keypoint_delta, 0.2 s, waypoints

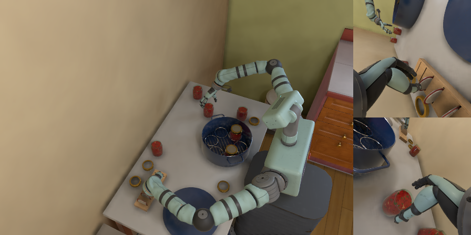R 146 1399 1306, 0 100 0, -89 0 -45, 81, tips 13 -8 104, 18 88 105, 3 89 105. L -173 1423 780, -37 91 19, -45 0 -89, 20, tips 12 -23 105, 18 -56 106, 4 -56 106. Base. Camera 2345, -3 76 65, 100 4 0

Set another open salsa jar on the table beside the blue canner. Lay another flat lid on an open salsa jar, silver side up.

R499514500482499490520499509t499515501i500488501m500488500 L497515502505499509495499490t500495500i500505500m500505500 B500500500
